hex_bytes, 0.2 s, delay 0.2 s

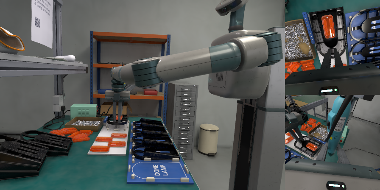R -129 149 1190, -75 59 -31, -38 0 93, 36. L -130 274 948, -1 100 0, 100 1 1, 13. Base. Camera 328, 0 13 99, 100 -4 0

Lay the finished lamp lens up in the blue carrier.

8027FD802800800800CCA5B89237F2801805A50FF1800800800
